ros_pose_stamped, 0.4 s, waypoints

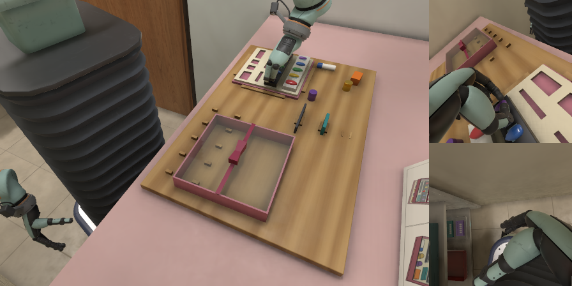R 135 -235 552, 67 57 -47, -5 -60 -80, 81, tips 13 -10 103, 18 89 104, 3 90 105. L 352 357 842, -20 2 -98, -25 97 8, 1, tips 15 -28 91, 15 -48 92, 6 -37 55. Base. Camera 661 -176 1255, -47 48 -74, 74 68 -2
right_pose: {position: {x: 0.1354, y: -0.2355, z: 0.5516}, orientation: {x: -0.838, y: 0.183, z: -0.312, w: 0.409}}
right_gripper: {position: 0.0806}
right_thumb: {thumb_x: 0.0127, thumb_y: -0.0105, thumb_z: 0.1033}
right_index: {index_x: 0.0178, index_y: 0.0891, index_z: 0.1042}
right_middle: {middle_x: 0.0034, middle_y: 0.0897, middle_z: 0.1053}
left_pose: {position: {x: 0.3523, y: 0.3567, z: 0.8417}, orientation: {x: 0.128, y: -0.986, z: -0.025, w: 0.101}}
left_gripper: {position: 0.0013}
left_thumb: {thumb_x: 0.0147, thumb_y: -0.0284, thumb_z: 0.0908}
left_index: {index_x: 0.0154, index_y: -0.0476, index_z: 0.0918}
left_middle: {middle_x: 0.0055, middle_y: -0.0370, middle_z: 0.0545}
base: {forward: 0.0000, left: 0.0000, turn_left: 0.000}

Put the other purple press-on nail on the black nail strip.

right_pose: {position: {x: 0.1355, y: -0.2355, z: 0.5515}, orientation: {x: -0.838, y: 0.183, z: -0.311, w: 0.410}}
right_thumb: {thumb_x: 0.0126, thumb_y: -0.0103, thumb_z: 0.1033}
right_index: {index_x: 0.0178, index_y: 0.0890, index_z: 0.1043}
right_middle: {middle_x: 0.0034, middle_y: 0.0896, middle_z: 0.1053}
left_pose: {position: {x: 0.3508, y: 0.3625, z: 0.8418}, orientation: {x: 0.129, y: -0.986, z: -0.030, w: 0.098}}
left_gripper: {position: 0.0002}
left_thumb: {thumb_x: 0.0149, thumb_y: -0.0320, thumb_z: 0.0893}
left_index: {index_x: 0.0158, index_y: -0.0447, index_z: 0.0904}
left_middle: {middle_x: 0.0055, middle_y: -0.0375, middle_z: 0.0540}
